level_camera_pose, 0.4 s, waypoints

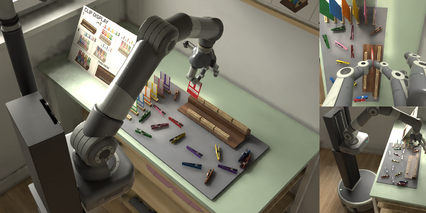R 158 1166 1379, -11 99 10, 71 1 70, 0, tips 0 -11 175, 30 95 176, 0 9 178, -30 95 176. Base. Camera 1361, 0 69 72, 100 0 0
R539791595489599510571501570000t500500500i500500500m500500500r500500500 B500500500

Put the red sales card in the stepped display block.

R543793596489599511571500570000t500507497m500489495
